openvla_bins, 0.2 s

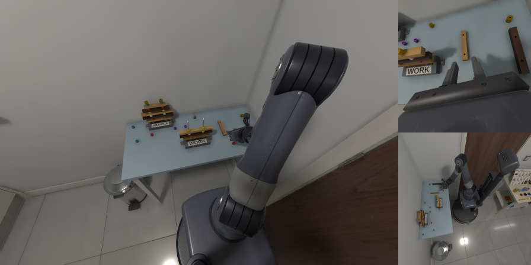R 180 -5 796, -26 -10 96, 93 -29 22, 34. Base. Head -14 53. Camera 720, 0 -61 -79

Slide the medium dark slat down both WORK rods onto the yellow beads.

161 118 141 128 134 135 78 128 128 128 128 128
